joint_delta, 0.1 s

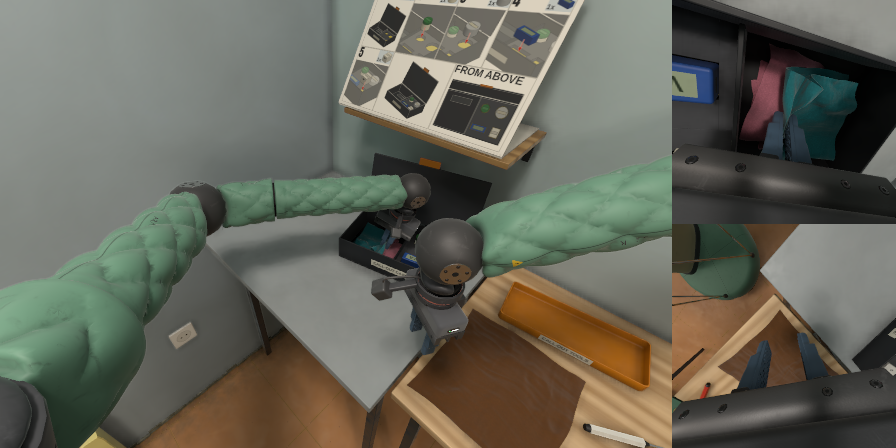R joints 109 26 -118 135 -92 65 -19, 480 -5 172, 0 0 -100, 82 57 0, 35. L joints 69 31 -82 89 62 -97 47, 838 131 37, 5 24 -97, 18 95 24, 5. Torso joints 705. Base. Head 20 39. Camera 146 31 675, 72 27 -64, 35 -94 0

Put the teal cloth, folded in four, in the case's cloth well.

L500500500500501500499518 B500500500 E500499
